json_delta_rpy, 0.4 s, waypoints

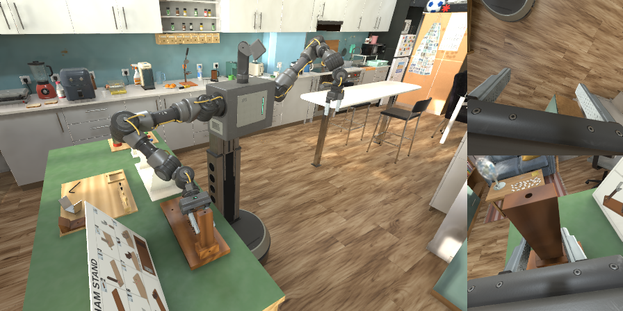R 477 -550 1001, 85 -15 -50, -17 -99 0, 49. L 344 454 1190, 0 0 -100, 0 100 0, 110. Base. Camera 1025 -885 1638, -67 57 -48, 64 77 1

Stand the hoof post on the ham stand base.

{"right": {"position": {"x": -0.2, "y": 0.3, "z": -10.8}, "rotation": {"roll": 0.0, "pitch": -0.1, "yaw": 0.0}, "grip": 0.36}, "left": {"position": {"x": -0.1, "y": 0.2, "z": -0.1}}}
